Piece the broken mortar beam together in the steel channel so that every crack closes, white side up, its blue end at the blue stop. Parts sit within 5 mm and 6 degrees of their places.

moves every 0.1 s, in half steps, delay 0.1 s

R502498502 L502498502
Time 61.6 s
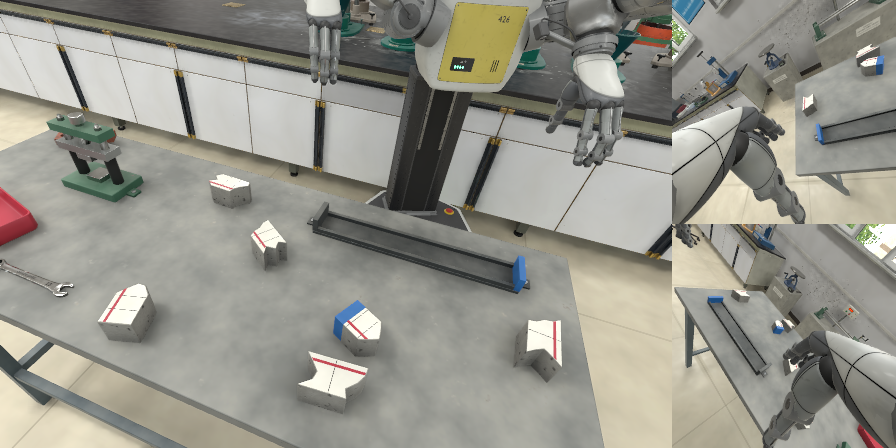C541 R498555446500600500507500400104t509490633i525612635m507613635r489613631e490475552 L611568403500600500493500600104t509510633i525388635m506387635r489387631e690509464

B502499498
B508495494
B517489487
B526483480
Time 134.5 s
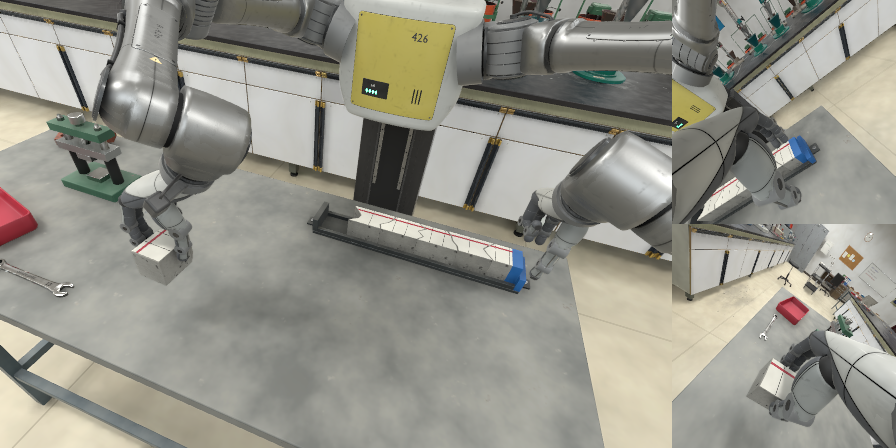C541 R445593351499600497413500550043t514520634i526579636m508580635r489545561e441521418 L587592352500600500467500406070t512492634i525406635m507406635r489456571e639517376

R585500575500558498500t505545483e531472491
R585498573500558498500t505545483e533468493
R585498573500558498500t505544483e524474496
R583498575498558498500t505544483e508490499
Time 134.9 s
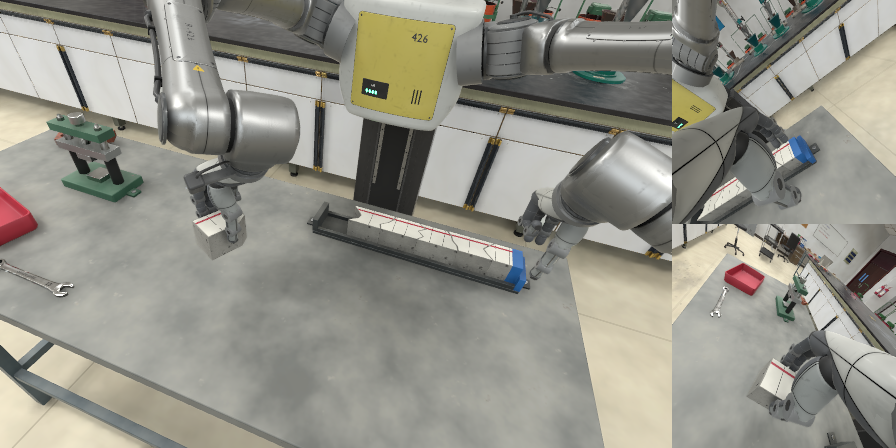C541 R462594365498600496440502580043t514520634i526579636m508580635r489547560e446514418 L587592352500600500467500406070t512492634i525406635m507406635r489456571e639517376

R583500575498558496500t505544483e496500502
R583502575498558496500t505544484
R585500575500558496500t505544484
R585500575500558496500t505544484
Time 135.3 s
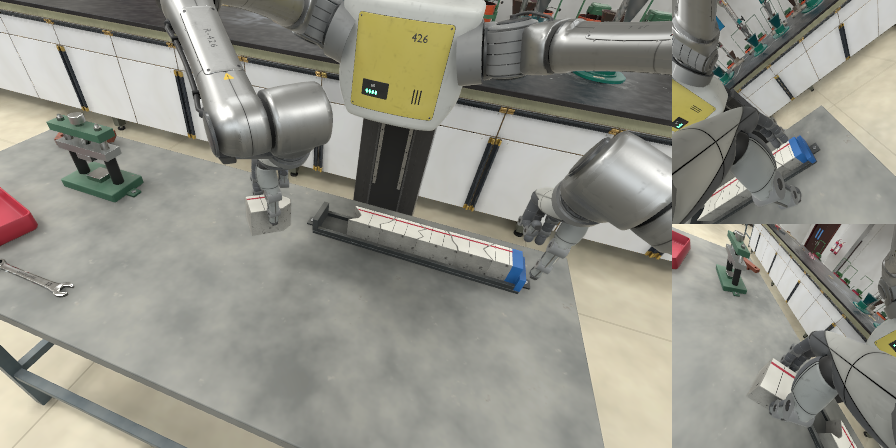C541 R482594381497600495480505598043t514520634i526579636m508580635r489547560e444513419 L587592352500600500467500406070t512492634i525406635m507406635r489456571e639517376

R585500573498558496500t505544484m498477491
R583498573498556496500t505544484
R581500573499556494500t505544484
R575504568499552494500t505544484
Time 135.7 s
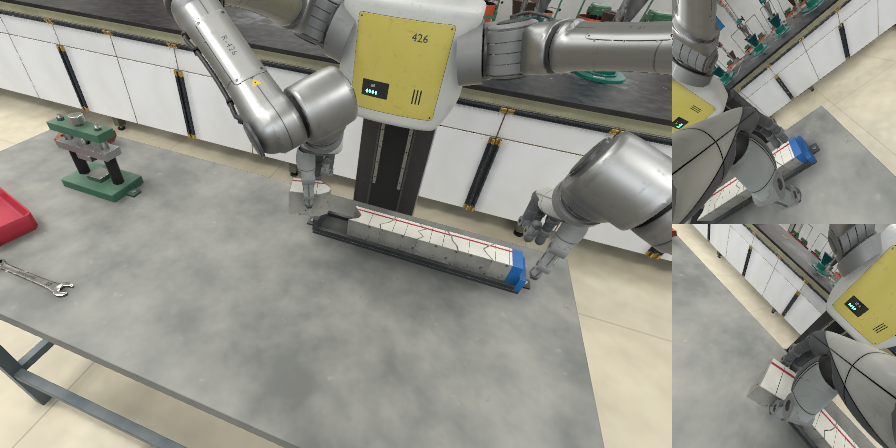C541 R497594393496600494515507599043t514520634i526580636m506580635r489547560e440512422 L587592352500600500467500406070t512492634i525406635m507406635r489456571e639517376

R557516550498540496500t505544484
R539526532500526496500t505544484
R520530516t505544484
R507526509t505544484
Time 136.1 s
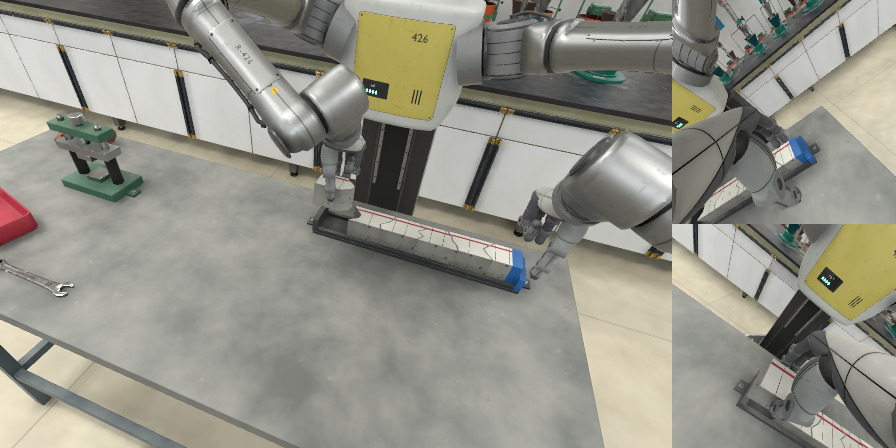C541 R506600400497600494534507594043t514520634i526580636m506580635r489547560e439514422 L587592352500600500467500406070t512492634i525406635m507406635r489456571e639517376

R502514504t505544484
Rt505544484
Rt505544484
Rt505544484
R500498502t505544484
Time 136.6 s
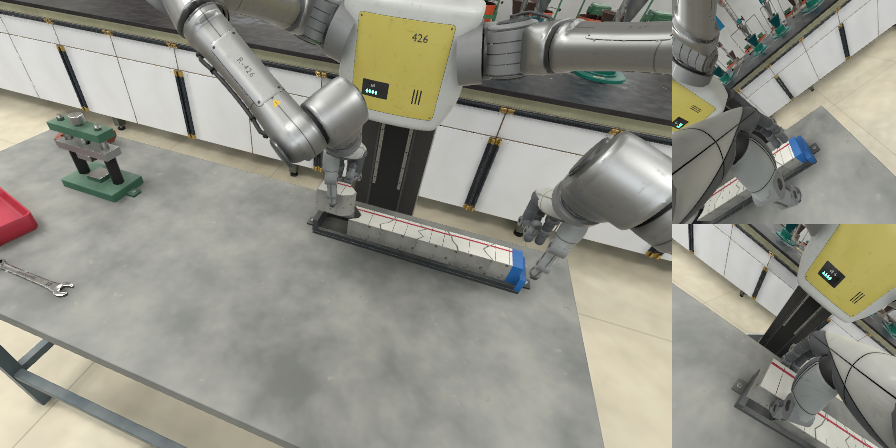C541 R506601400497600494534506594043t514520634i526580636m506580635r489547560e439516421 L587592352500600500467500406070t512492634i525406635m507406635r489456571e639517376

R506504501500502500500t505544484
R514512499t505544484
R514514499t505544484
R510512499t505544484
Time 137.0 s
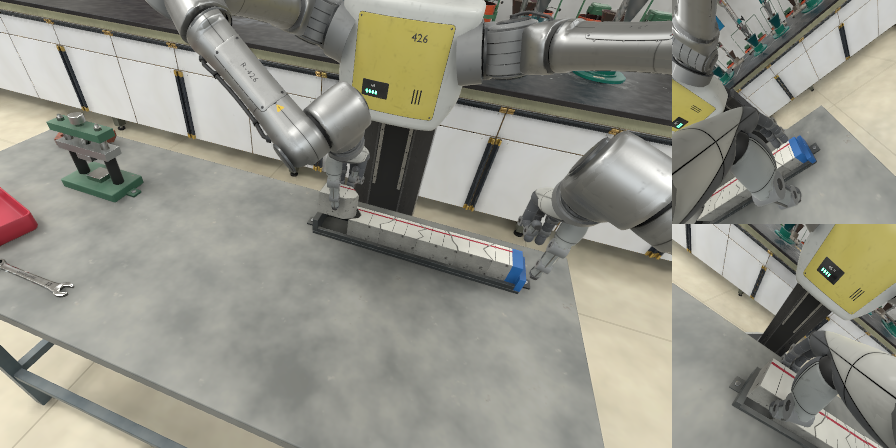C541 R509604399497600494535506593043t514520634i526580636m506580635r489547560e441518420 L587592352500600500467500406070t512492634i525406635m507406635r489456571e639517376

R504512500t504544484
R502514502t504544484
R498516504t504544484
R498518504t504544484
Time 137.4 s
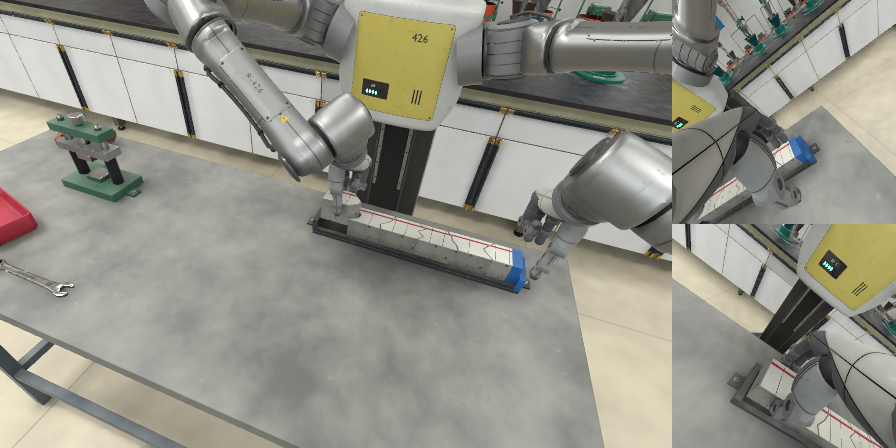C541 R509607399497600494535506593043t514520634i526580636m506580635r489547560e441520419 L587592352500600500467500406070t512492634i525406635m507406635r489456571e639517376

R498518504t504544484
R498518504t504544484
R498512502t504544484
R498508502t504544484
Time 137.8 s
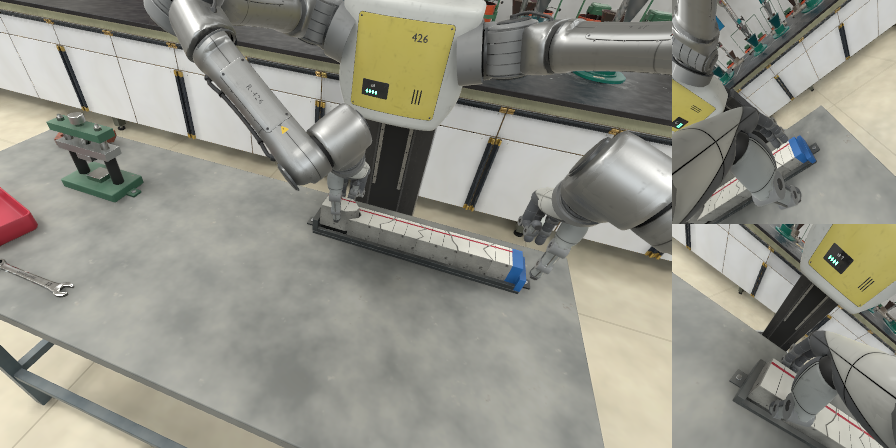C541 R509611399497600494535506593043t514520634i526580636m506580635r489547560e442523418 L587592352500600500467500406070t512492634i525406635m507406635r489456571e639517376

R499502506t504544484
R501500508502500498500t504544484
R500502504506500497500t504544484
R500504500510500497500t504545484m500477491
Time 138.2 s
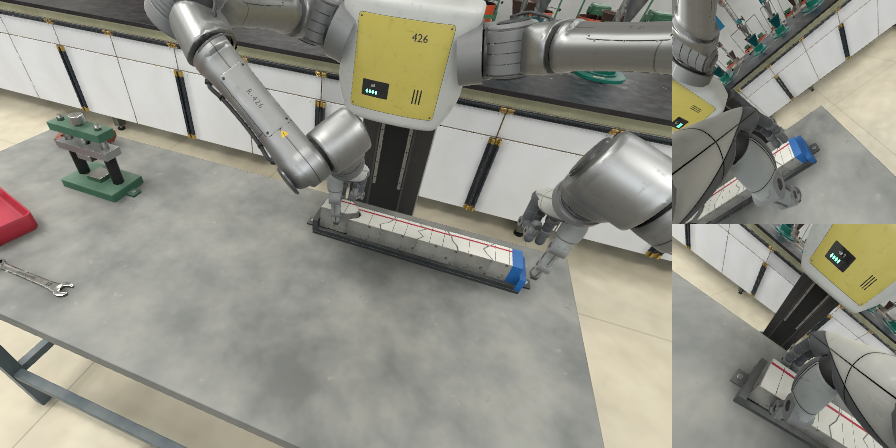C541 R509612399498600496535504593043t514520634i526579636m506579635r489547560e441524418 L587592352500600500467500406070t512492634i525406635m507406635r489456571e639517376

R498506500508500497500t504545484
R500504500t504545484
R500502502502500498500t504545484
R500498502t504545484
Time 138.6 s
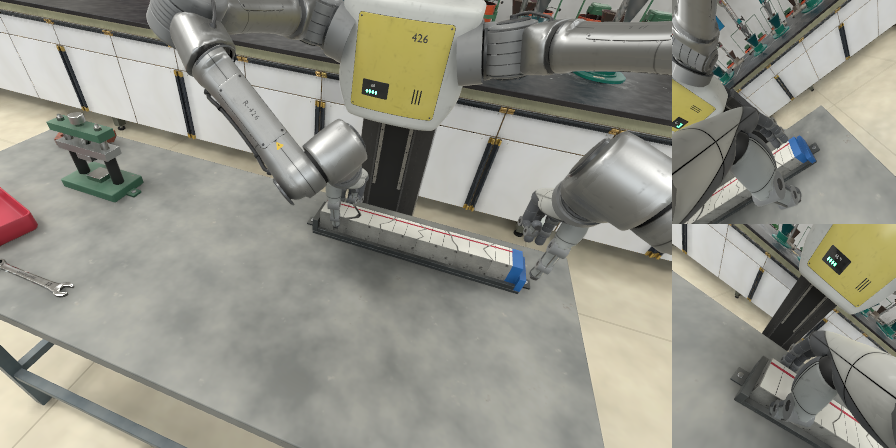C541 R509614399500600500536500593043t514520634i526579636m508579635r489547560e442527417 L587592352500600500467500406070t512492634i525406635m507406635r489456571e639517376

Rt504545484
Rt504545484
R500498504t503535490i497483496m499482494
R500500504t501512498i499494499m499494498
Rt500499500i500501500m500501500
hold
R498500502i500501500
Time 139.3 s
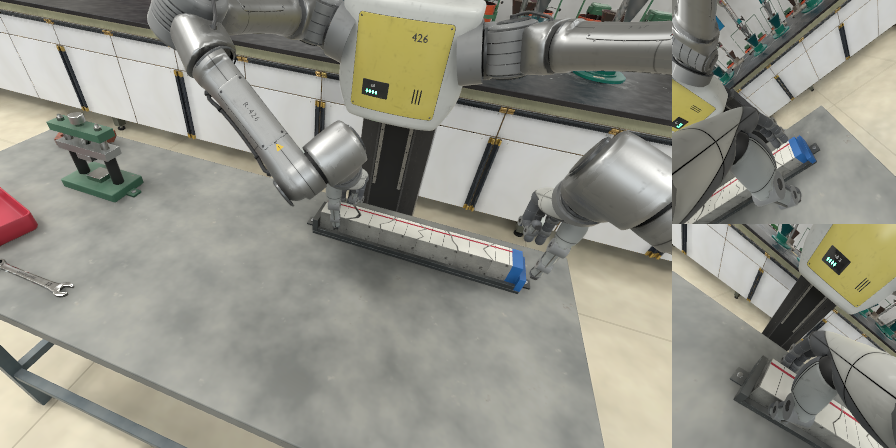C541 R509614399500600500535500593047t513517634i526580636m508581635r489547560e442527417 L587592352500600500467500406070t512492634i525406635m507406635r489456571e639517376

Rt500501500i500501500m500501500
R500496502t500499500i500503500m500503500
R500482502t499495499i500506500m500507500r500499503
R500464502t499493499i500508500m499509500r500497506
R496438502t499493500i500509500m499510500r500497507
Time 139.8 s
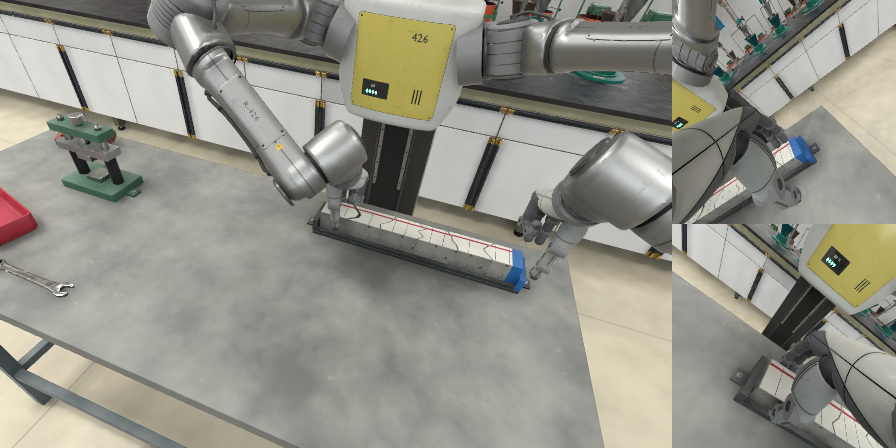C541 R509612399500600500535500594056t513514634i526585636m508586635r489546562e441525417 L587592352500600500467500406070t512492634i525406635m507406635r489456571e639517376

R492420497t499493500i500510500m499510500r500498507
R478414482t499492500i500510499m500511500
R462418462t499491500i499511500m500511500r500500503
R445430446t499493500
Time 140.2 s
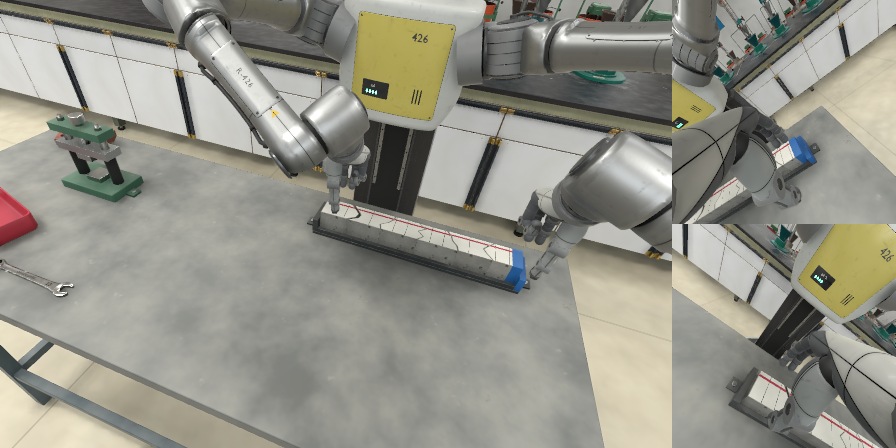C541 R506597396500600500535500594078t511504633i526598635m507600635r489543570e439517421 L587592352500600500467500406070t512492634i525406635m507406635r489456571e639517376

R438444439m500503500
R440456441m500499500
R449464450m500499500
R462472464
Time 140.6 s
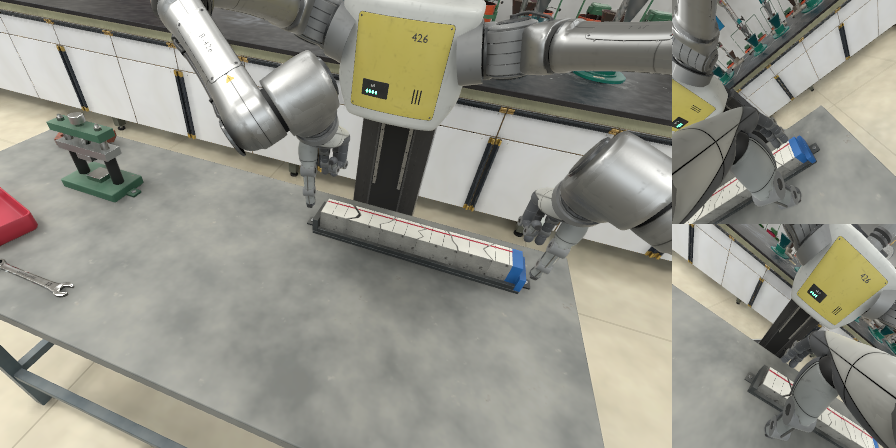C541 R495586384501600501536499593089t510499633i525604636m507604635r489543571e438514422 L587592352500600500467500406070t512492634i525406635m507406635r489456571e639517376

R472480475
R485490488
hold
hold
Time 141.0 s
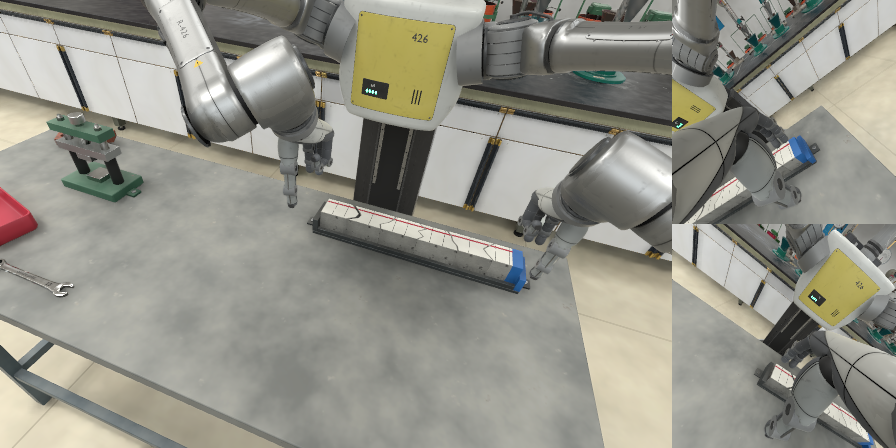C541 R490582379500600500535500594089t510499633i525604636m507604635r489543571e439514422 L587592352500600500467500406070t512492634i525406635m507406635r489456571e639517376

hold
R511506513t501505500i500498500m500496500
R522516524t501506501i500494500m500493500
R536528542t501506500i500491499m500495500e504502496
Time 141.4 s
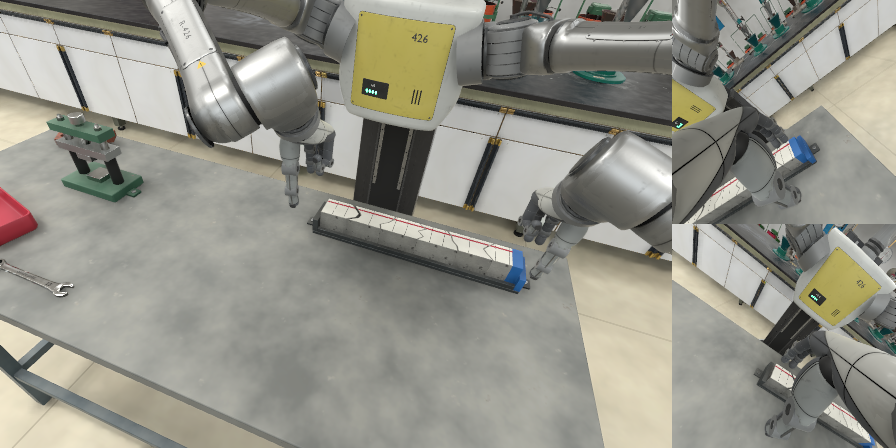C541 R492584381500600500535500594082t511502634i525601636m507600635r489543571e439514422 L587592352500600500467500406070t512492634i525406635m507406635r489456571e639517376

R549536555t501505500i500497500m500495500
R560544564t501504500i500497500m500496500
R561550567t500504500i500497500m500497500
R552558558t500514500i500490500m500493499r500500498
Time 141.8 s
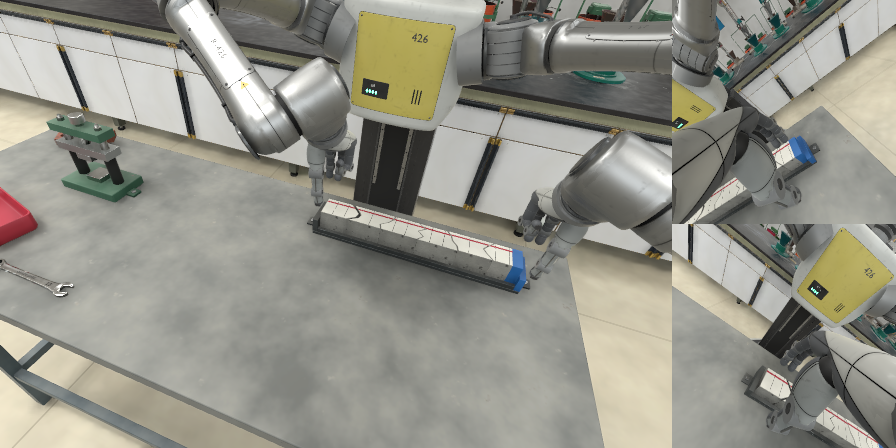C541 R503593393499600500535500594070t512508634i525595636m507595635r489543571e440515421 L587592352500600500467500406070t512492634i525406635m507406635r489456571e639517376

R538564544t500502500i500499500m500497500r500500501
R521566528t500502500i500499500m500496500r500500501
R509562513t500501500i500498500m500499500
R501554506t501510500i500494500m500496500r500500498
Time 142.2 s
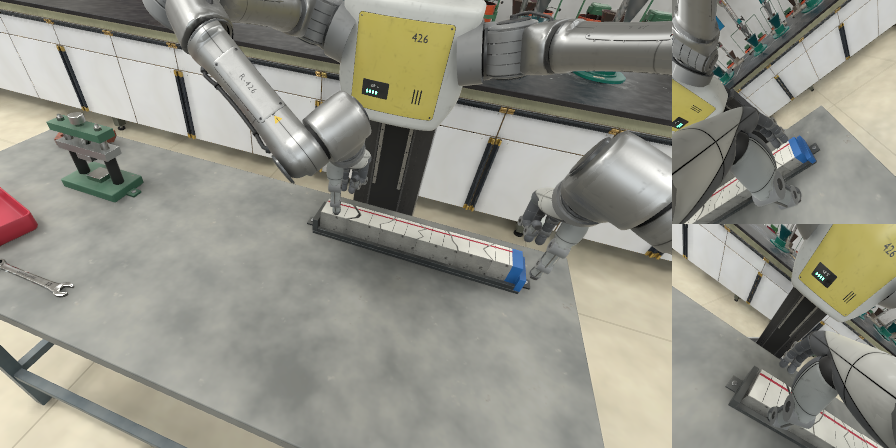C541 R509606398500600500535500594061t512513634i525591636m507590635r489543571e441523418 L587592352500600500467500406070t512492634i525406635m507406635r489456571e639517376

R500542504t500499500i500499500m500499500r499500500
R498530502t500501500i500498500m500496500r500500501
R498520502t500499500i500496500m500495500r500500501
R500510502t500499500
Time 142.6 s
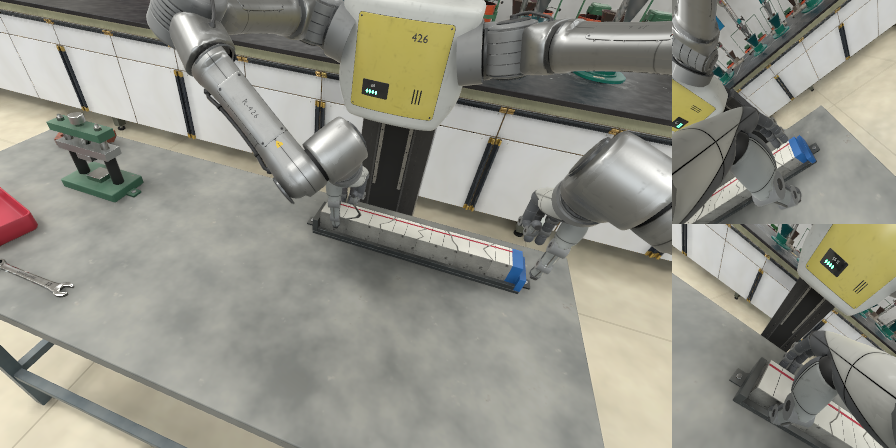C541 R509613399500600500535500594053t513516634i525586636m507586635r489543571e441528417 L587592352500600500467500406070t512492634i525406635m507406635r489456571e639517376

Ri500495500m500495500
Ri500495500m500496500
Ri500495500m500496500
Ri500495500m500495500
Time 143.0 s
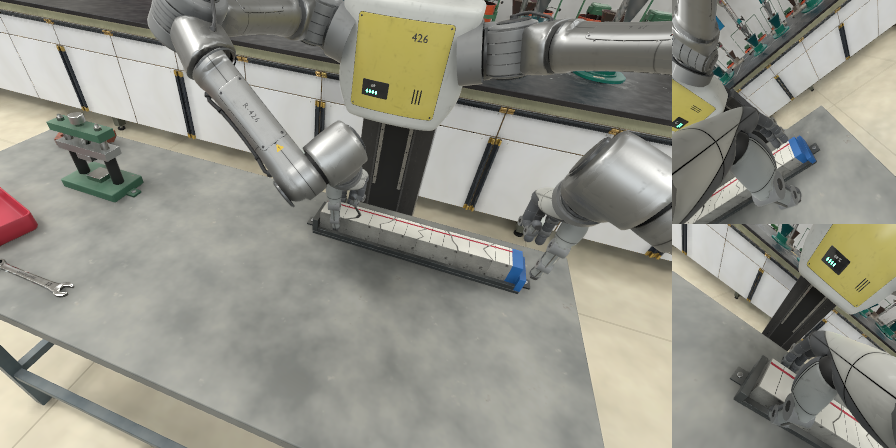C541 R509614399500600500535500594049t513515634i525580636m507580635r489543571e441528417 L587592352500600500467500406070t512492634i525406635m507406635r489456571e639517376

Ri500494500m500499500
Rt501517498i500492498m500494498r500500499
R500498500t503534492i499485496m499486495r500500497
R502498500500502500500t505546485i498478493m499479492r500500497
R504498500t504543485r500500497
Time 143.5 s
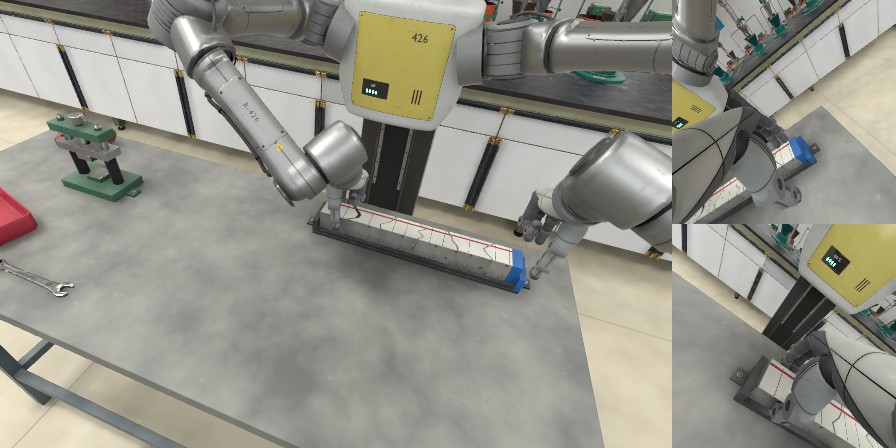C541 R509614398500600500536500593044t513518634i526578635m507579635r489543569e442528417 L587592352500600500467500406070t512492634i525406635m507406635r489456571e639517376

R504498500t505545485i497475493m499477492r500500497
Rt504544485r500500497
Rt504544485r500500497
Rt504544484i497475492r500501497
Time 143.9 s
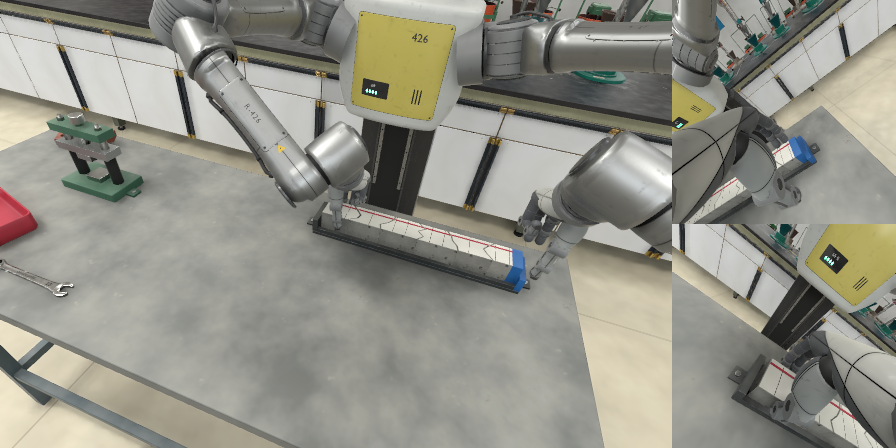C541 R510614398500600500536500593043t513519634i526578636m506578635r489544565e442528416 L587592352500600500467500406070t512492634i525406635m507406635r489456571e639517376

Rt504545484r500501497
Rt503535490i498481495m500483494
Rt501512499i500493499m500494499r500499501
R500500502t500499500i501500500m499500500r500499502
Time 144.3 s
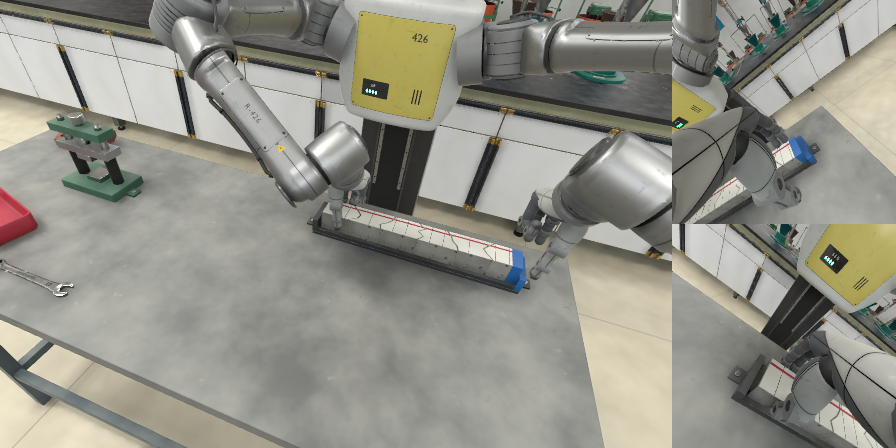C541 R510614398500600500536500593044t513518634i526578636m507579635r489544562e442528416 L587592352500600500467500406070t512492634i525406635m507406635r489456571e639517376

Ri500501500m499500500
Rt500500499m500501500
Ri499501500
R498496504t500498500i500503500m500502500
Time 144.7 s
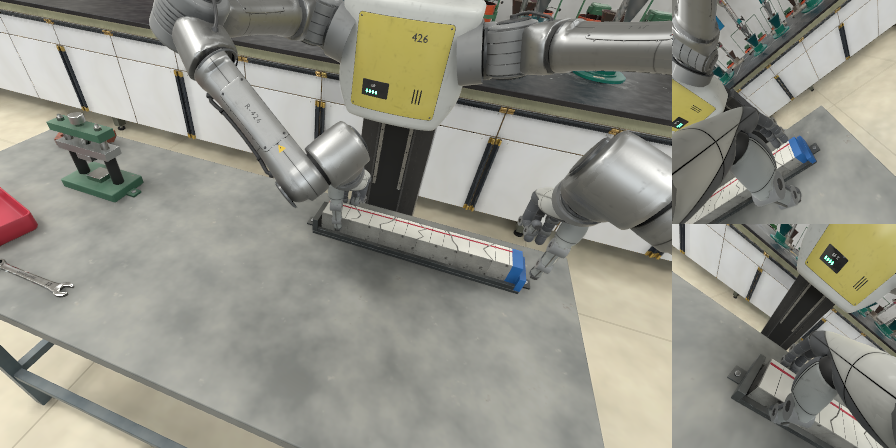C541 R510614398500600500536500593048t513516634i526580636m506581636r489544564e442528416 L587592352500600500467500406070t512492634i525406635m507406635r489456571e639517376

R498482504t499495500i500507499m500507499r500500502
R498462502t499494500i500509499m500510499r500500504
R498438500t499494500i500509500m501511500r500500505
R494422497t499493500i500509500m501510500r500500504e499450512
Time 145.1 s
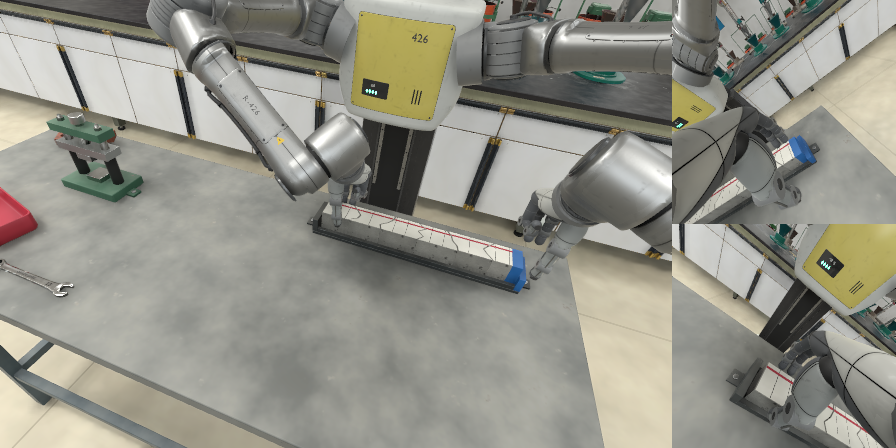C541 R510607398500600500536500593064t512510634i526590635m506591635r489543568e441524418 L587592352500600500467500406070t512492634i525406635m507406635r489456571e639517376

R478414482t499492500i500510500m500510500r500500503e494450516
R462418464t498491500i500511500m500510500
R445432446t499493500
R438446439
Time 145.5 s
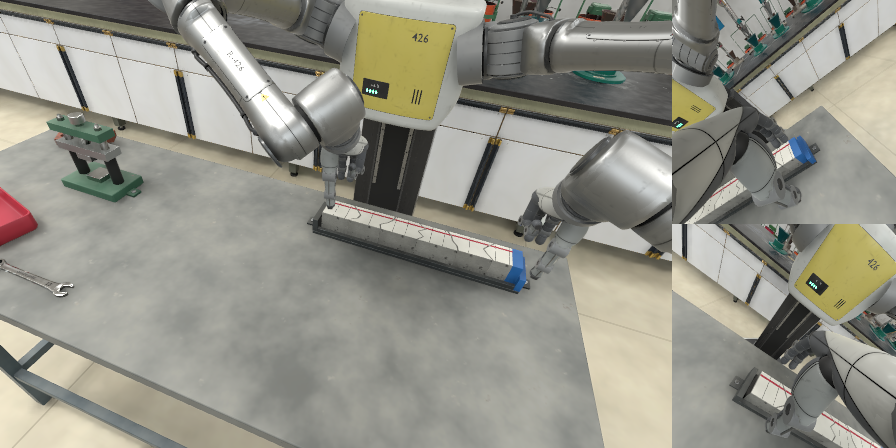C541 R502590390500600500536499593088t510499634i526603635m507603635r489543571e440515421 L587592352500600500467500406070t512492634i525406635m507406635r489456571e639517376

R440456441
R447464450
R460472464498500502500
R472480475
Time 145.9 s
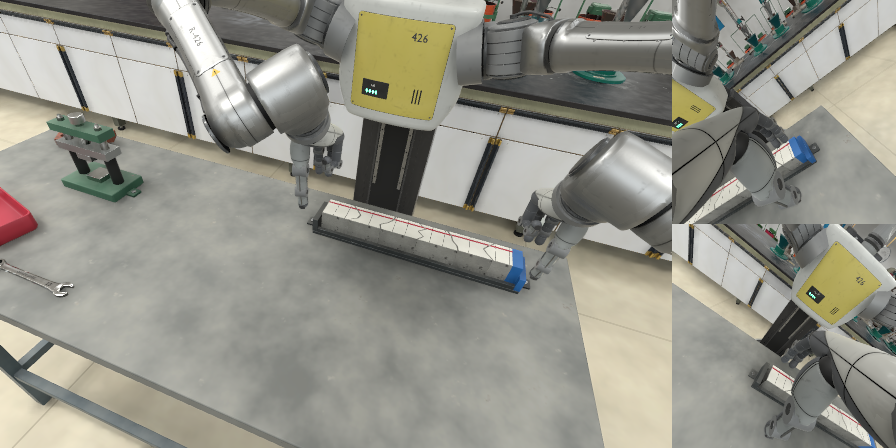C541 R492583380500600500536500593089t510498634i526603635m507604635r489543571e439514422 L587592352500600500467500406070t512492634i525406635m507406635r489456571e639517376

R485490488
hold
R498500502
hold
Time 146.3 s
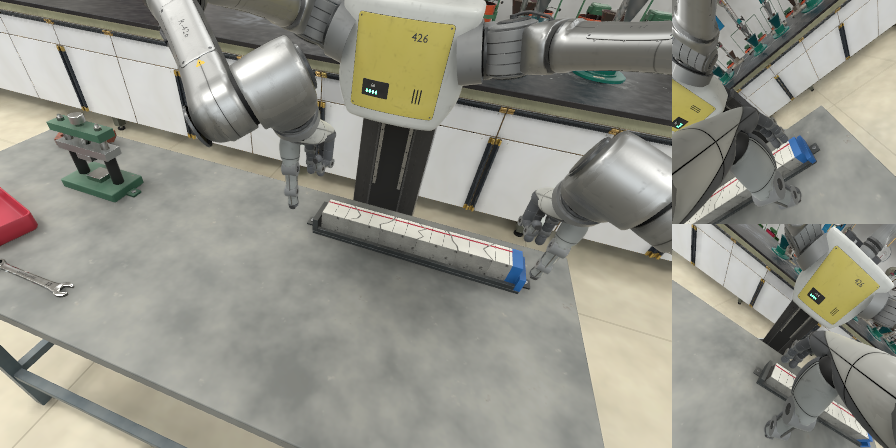C541 R491582379500600500536500593089t510498634i526603635m507604635r489543571e439514422 L587592352500600500467500406070t512492634i525406635m507406635r489456571e639517376

hold
hold
hold
hold
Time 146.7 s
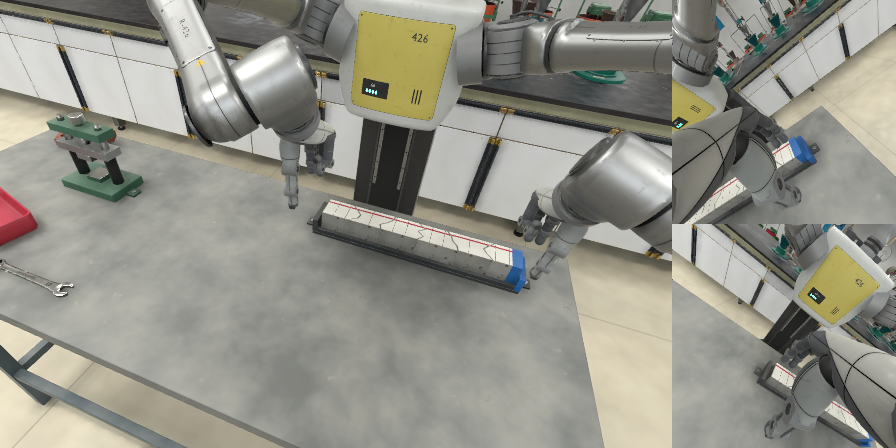C541 R491582379500600500536500593089t510498634i526603635m507604635r489543571e439514422 L587592352500600500467500406070t512492634i525406635m507406635r489456571e639517376

hold
hold
hold
hold
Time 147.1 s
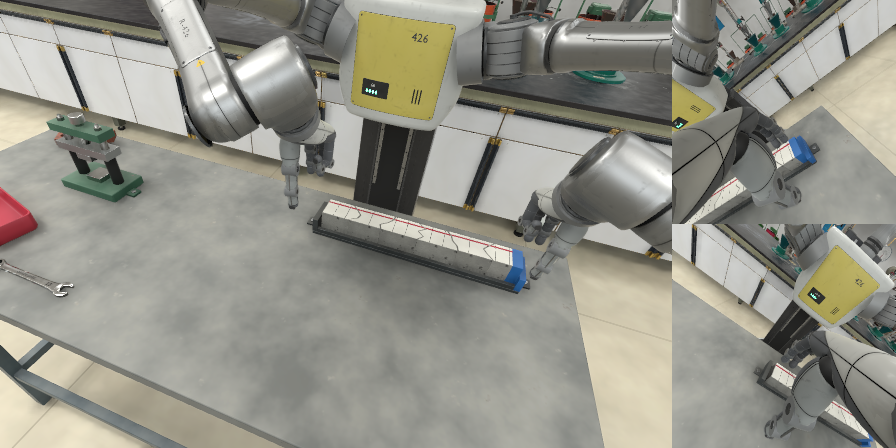C541 R491582379500600500536500593089t510498634i526603635m507604635r489543571e439514422 L587592352500600500467500406070t512492634i525406635m507406635r489456571e639517376

done
